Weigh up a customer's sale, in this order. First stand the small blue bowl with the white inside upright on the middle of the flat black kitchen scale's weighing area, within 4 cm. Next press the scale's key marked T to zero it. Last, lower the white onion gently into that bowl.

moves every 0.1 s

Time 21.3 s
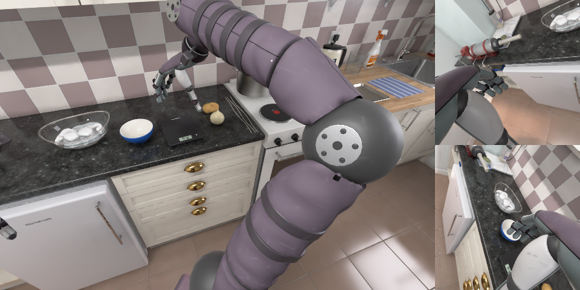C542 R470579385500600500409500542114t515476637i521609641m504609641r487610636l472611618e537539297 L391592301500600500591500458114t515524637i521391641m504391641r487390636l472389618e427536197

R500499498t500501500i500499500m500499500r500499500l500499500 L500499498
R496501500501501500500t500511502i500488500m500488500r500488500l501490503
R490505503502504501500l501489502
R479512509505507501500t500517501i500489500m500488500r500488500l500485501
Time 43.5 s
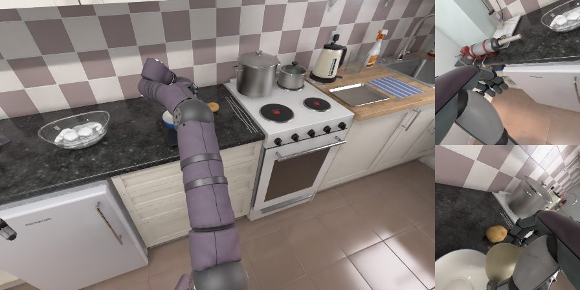C542 R455628471510598515556482580063t516503640i521580640m504582641r487579636l472576621e484574357 L391592300500600500591500458114t515524637i521391641m504391641r487390636l472389618e427536197

R458522485
R475526491
R490523495
hold
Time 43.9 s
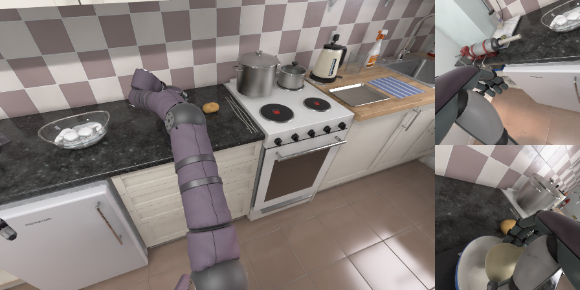C542 R447637468510598514556483581063t516503640i521580640m504582641r487579636l472576621e479577357 L392592300500600500591500458114t515524637i521391641m504391641r487390636l472389618e428536197

R500503498500500500500
hold
hold
hold
R500506499t497532495
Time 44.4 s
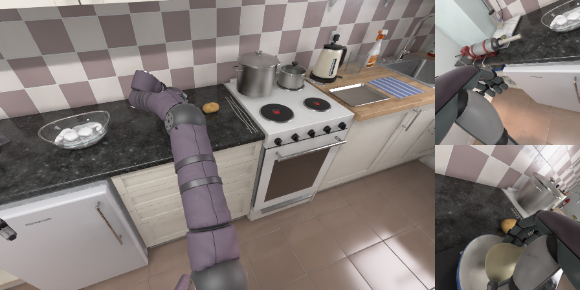C542 R447638468510598514556483581063t516503640i521580640m504582641r487579636l472576621e479577358 L392592300500600500591500458114t515524637i521391641m504391641r487390636l472389618e428536197

R501515500
R501525500e500512507
R501528499500501500500e501513507
R501524498
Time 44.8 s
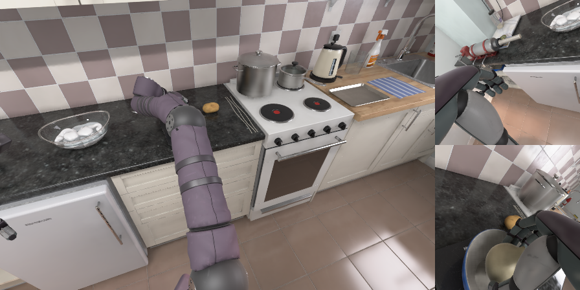C542 R447645468510599514556483581063t514503640i521580640m504582641r487579636l472576621e479580359 L392592300500600500591500458114t515524637i521391641m504391641r487390636l472389618e427536197

R501517498
R501511498
R500508499
hold
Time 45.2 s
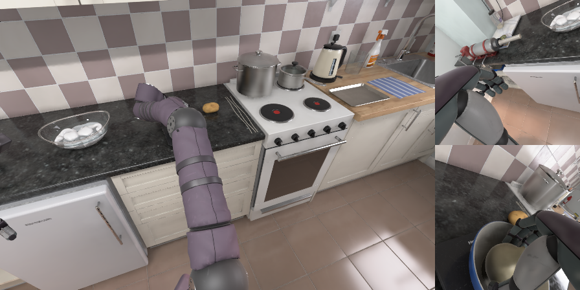C542 R447651468510599514557483581063t514503640i521580640m504582641r487579636l472576621e479582360 L392592300500600500591500458114t515524637i521391641m504391641r487390636l472389618e427536197

Rt500532495
R501498498
R501498498
hold
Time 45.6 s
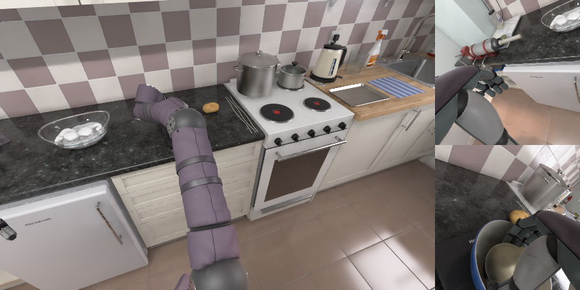C542 R447651468510599514557483581063t515503640i521580640m504582641r487579636l472576621e479582360 L392592300500600500591500458114t515524637i521391641m504391641r487390636l472389618e427536197

hold
Rt500517499i499490499m500493499r501497500
Rt501500500i500500501m500499500r500499500
R500497498t500498500i500502500m500502500r500502500l500502500
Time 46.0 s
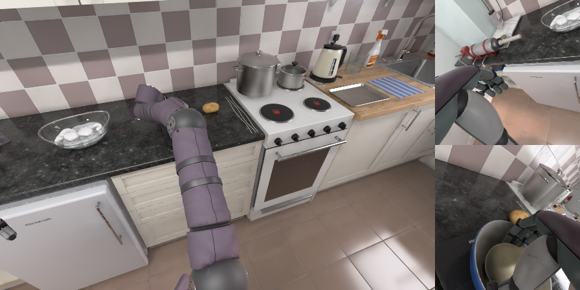C542 R447651468510599514557483581065t515502640i521581641m504583641r488580636l472576621e479582360 L392592300500600500591500458114t515524637i521391641m504391641r487390636l472389618e427536197

R500495498t499496500i500504500m500504500r500504500l500505500
R500488498t499493499i500507499m500507499r500508500l500512500
R500479498r500507500l500512500
R501466499t500498500i500503500m500500499r500504500
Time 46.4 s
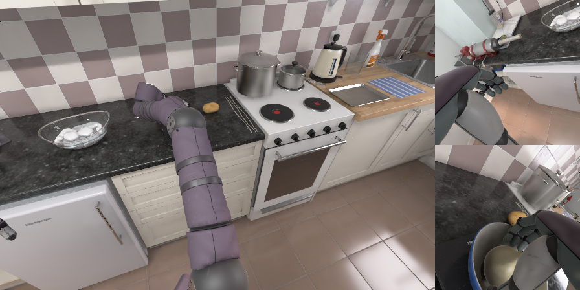C542 R447648468510599514557483581079t515495639i521587640m504590640r487587636l472587621e479581360 L392592300500600500591500458114t515524637i521391641m504391641r487390636l472389618e427536197

R502456499t500501500m500498500
R510448498t500502500i500499500
R521445497l500501500
R538453496
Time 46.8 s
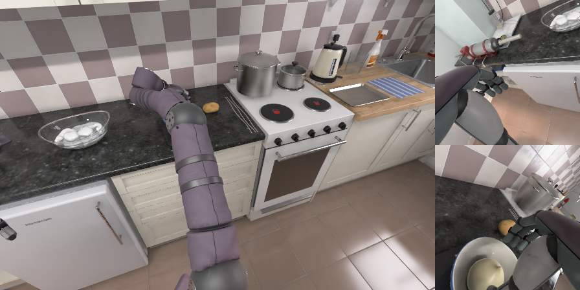C542 R448635468510599514556483581077t515496640i521587641m504588640r487588636l472590621e480576357 L392592300500600500591500458114t515524637i521391641m504391641r487390636l472389618e428536197

R554466495e534471488
R565478495e540471487
R568483495
R566484495
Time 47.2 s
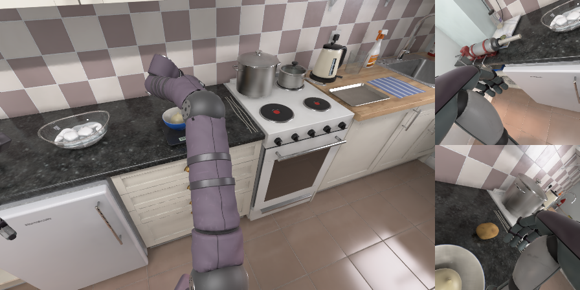C542 R466624467510598514557483581076t515496639i521587640m504588640r487588636l472591621e492565353 L392591300500600500591500458114t515524637i521391641m504391641r487390636l472389618e427536197

R562485494
R551488495
R538491496
R522495497
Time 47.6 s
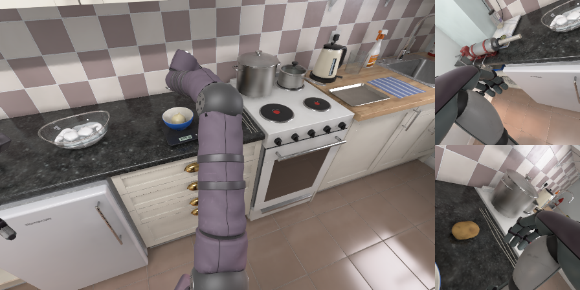C542 R487619466510599514556483581076t515496639i521587640m504588640r487588636l472591621e500559348 L391591300500600500591500458114t515524637i521391641m504391641r487390636l472389618e427536197

R511497498
hold
hold
hold
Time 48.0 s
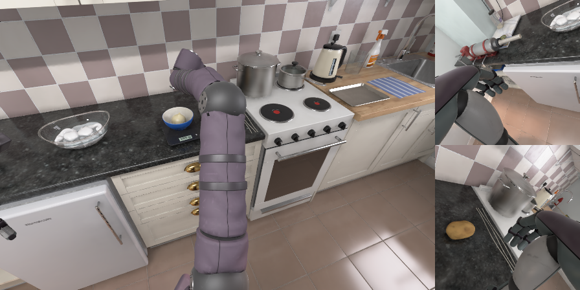C542 R490619466510599514557483581076t515496639i521587640m504588640r487588636l472591621e501558347 L391592300500600500591500458114t515524637i521391641m504391641r487390636l472389618e427536197

hold
hold
hold
hold
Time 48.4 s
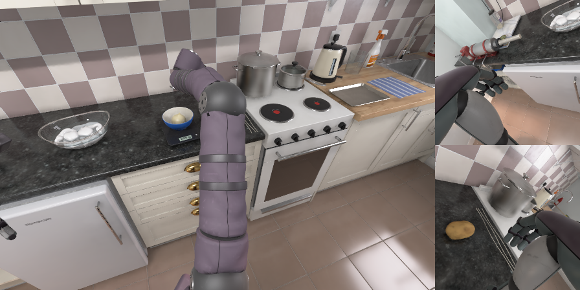C542 R490619466510599514557483581076t515496639i521587640m504588640r487588636l472591621e501558347 L391592300500600500591500458114t515524637i521391641m504391641r487390636l472389618e427536197

hold
hold
hold
hold
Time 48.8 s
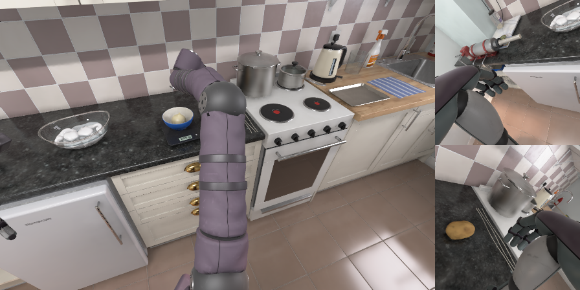C542 R490619466510599514557483581076t515496639i521587640m504588640r487588636l472591621e501558347 L391592300500600500591500458114t515524637i521391641m504391641r487390636l472389618e427536197

done
